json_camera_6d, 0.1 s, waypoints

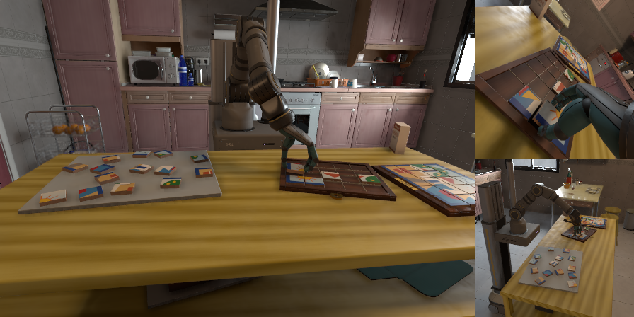R 153 18 671, -8 93 34, 98 14 -14, 41, tips 13 12 105, 18 65 105, 3 66 105. Base. Camera 1095, 2 -94 -33
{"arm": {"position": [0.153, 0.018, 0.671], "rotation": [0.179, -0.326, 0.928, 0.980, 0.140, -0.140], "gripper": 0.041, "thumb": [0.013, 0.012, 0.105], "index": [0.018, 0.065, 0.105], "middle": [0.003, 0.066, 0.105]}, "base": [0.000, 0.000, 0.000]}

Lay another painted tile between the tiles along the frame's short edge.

{"arm": {"position": [0.153, 0.020, 0.672], "rotation": [0.179, -0.326, 0.928, 0.980, 0.140, -0.140], "gripper": 0.026, "thumb": [0.013, 0.017, 0.104], "index": [0.018, 0.062, 0.105], "middle": [0.003, 0.065, 0.105]}, "base": [0.000, 0.001, 0.000]}
